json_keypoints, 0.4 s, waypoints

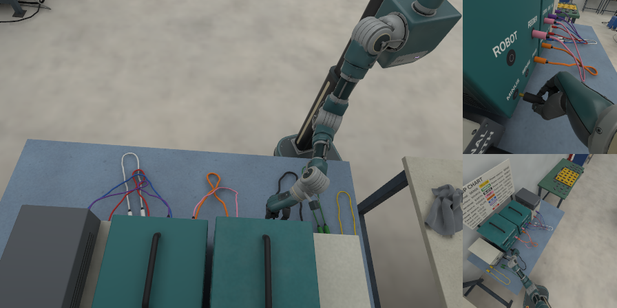R 477 -600 65, 48 -19 -85, -38 -93 -1, 6, tips 16 32 124, 15 62 125, 7 45 63, -10 43 56, -22 42 51. Base. Camera 689 -917 1108, -44 22 -87, 31 95 8
{"arm": {"points": [418.8, -577.5, 167.1, 481.8, -588.3, 64.7, 472.0, -612.3, 64.6], "thumb": [15.7, 32.3, 124.2], "index": [15.3, 61.9, 125.4], "middle": [6.7, 44.7, 63.2], "ring": [-10.0, 43.1, 55.7], "little": [-22.0, 42.2, 50.6]}, "base": [0.0, 0.0, 0.000]}

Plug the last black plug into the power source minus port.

{"arm": {"points": [421.3, -578.6, 165.7, 483.3, -592.2, 63.4, 475.7, -610.7, 63.2], "thumb": [19.1, 66.0, 107.7], "index": [22.6, 28.0, 108.7], "middle": [6.6, 44.7, 63.2], "ring": [-10.1, 43.3, 55.6], "little": [-21.6, 42.2, 50.5]}, "base": [-0.6, -0.6, 0.000]}
